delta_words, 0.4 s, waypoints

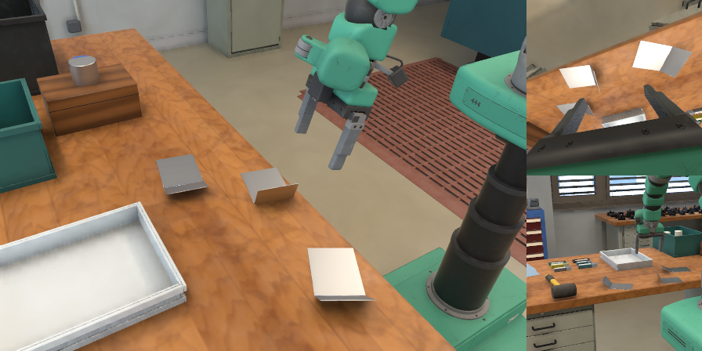R 104 386 594, -24 97 -10, 41 0 -91, 101. Camera 555, 2 61 79, 100 -4 0

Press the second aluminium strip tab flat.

R left 36 down 48 away 67 tipnear 4 cw 5 tipleft 11 close 3
